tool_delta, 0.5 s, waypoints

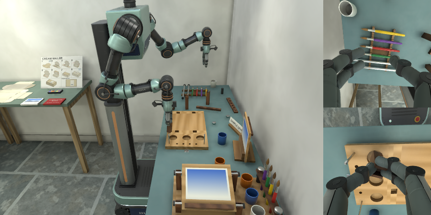R -1 649 1007, -1 100 0, 8 0 100, 2, tips 0 -10 145, 12 5 144, -12 13 147. L 308 525 1622, 0 100 0, -7 0 -100, 40, tips 0 29 146, 12 -28 147, -12 -28 147. Base. Camera 767, -3 48 88, 100 6 0

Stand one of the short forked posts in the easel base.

R500500500500500500498t500523487i500485492m500472485 L500500500500500500501t500501500i500500500m500500500 B545551486
